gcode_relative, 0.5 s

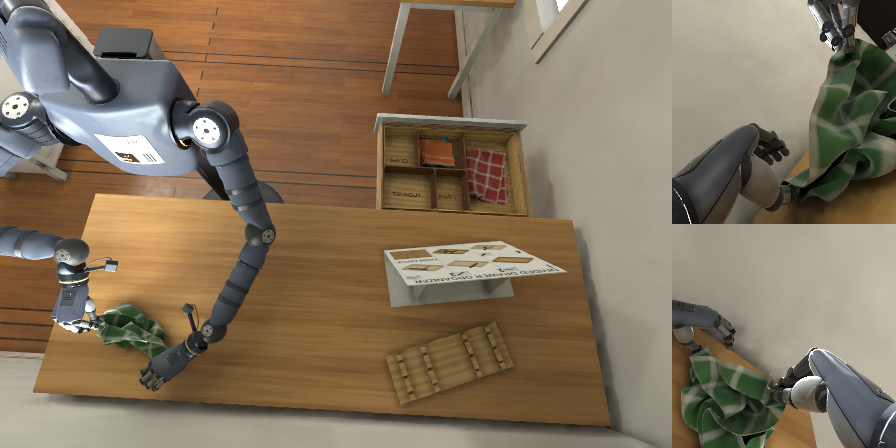R 562 -124 287, 42 -1 -91, 91 -2 42, 0, tips 15 42 126, 21 53 126, 3 48 126, -12 47 122, -28 49 109. L 690 22 188, 44 -55 -71, -44 55 -70, 40, tips 15 -20 124, 21 -75 125, 4 -74 125, -13 -75 121, -27 -77 109. Base. Camera 538 539 1202, -30 0 -95, -3 100 1

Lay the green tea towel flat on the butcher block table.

T2 G91 G1 X1.7 Y-1.9 Z-1.8 A0.0 B0.0 C0.0 S23.6
T2 M100 (thumb) 0.1 -4.5 0.1
T2 M100 (index) 0.0 7.2 0.0
T2 M100 (middle) 0.0 7.2 0.0
T2 M100 (ring) 0.0 6.4 0.0
T2 M100 (little) 0.0 7.2 0.0
